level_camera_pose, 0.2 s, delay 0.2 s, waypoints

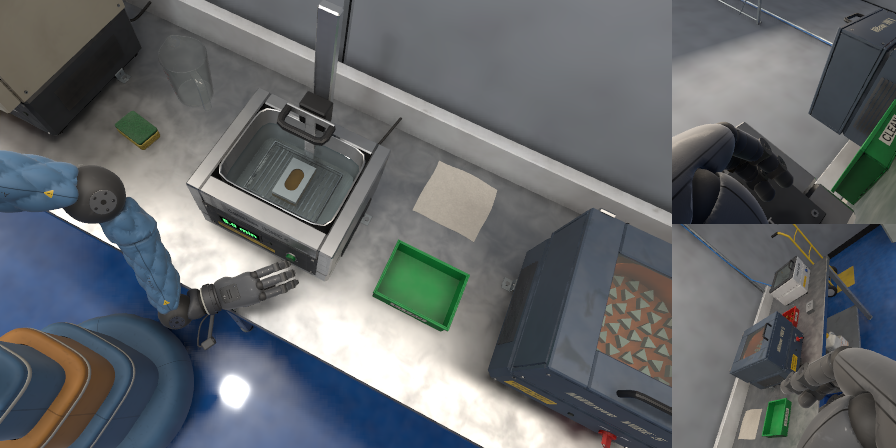R -339 299 -296, 24 21 95, 89 35 -30, 96, tips 17 -13 122, 29 106 124, 6 107 125, -18 107 121. L -48 905 233, 70 54 46, -62 79 1, 62, tips 17 -8 123, 27 -86 125, 6 -86 124, -16 -87 121. Camera 969, 8 92 38, 100 -8 0
R415575176524521595589535470096t500500500i500500500m500500500r500500500 L488726308570554546438579501062t500500500i500500500m500500500r500500500

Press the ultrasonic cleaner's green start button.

L490726311570554546438579501063
